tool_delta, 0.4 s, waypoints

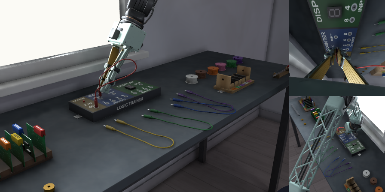R -151 387 1062, -41 85 -34, 58 -5 -81, 9. Camera 466, 0 37 93, 100 1 0

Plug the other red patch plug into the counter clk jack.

R508499512500500500491
